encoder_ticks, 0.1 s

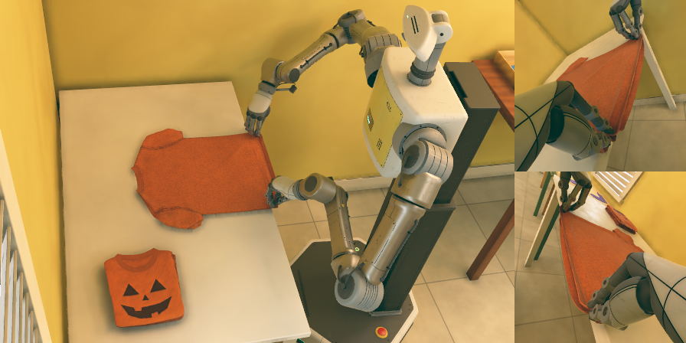R joints -15 69 -17 128 76 -38 -32, 398 -346 806, 8 12 -99, 54 83 14, 0, tips 17 45 135, 26 55 136, 6 56 137, -11 52 132. L joints 24 35 -81 130 -6 -66 52, 371 -19 805, 10 -10 -99, -68 72 -14, 0, tips 18 -47 133, 28 -57 137, 3 -51 135, -12 -50 131. Torso joints 755. Base. Camera 811 1280 2365, -18 -66 -72, -98 14 12
1881,2829,1854,3505,2912,1612,1687,0,17,45,135,26,55,136,6,56,137,-11,52,132,2325,2447,1122,3531,1981,1300,2638,0,18,-47,133,28,-57,137,3,-51,135,-12,-50,131,755,0,0,2048

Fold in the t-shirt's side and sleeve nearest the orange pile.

1874,2832,1857,3503,2919,1616,1678,10,15,33,134,25,69,136,7,68,135,-11,71,133,2325,2447,1122,3531,1981,1300,2638,0,22,-81,115,18,-32,124,6,-41,128,-12,-52,132,755,0,0,2048
